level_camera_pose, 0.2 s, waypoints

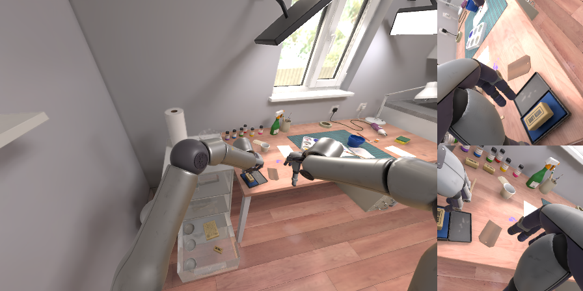R 338 503 478, 0 100 0, 17 0 99, 106, tips 16 -12 136, 28 115 137, 5 116 138, -18 116 134. L 176 584 580, -18 94 30, -93 -7 -37, 64, tips 16 -11 137, 26 -92 138, 5 -92 138, -15 -92 134. Camera 1460, 0 59 81, 100 0 0
R585626369500600500517500599106t500500500i500500500m500500500r500500500 L544646395482594530407493463064t500500500i500500500m500500500r500500500

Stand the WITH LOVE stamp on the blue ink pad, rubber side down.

L543644393481594529407493463065
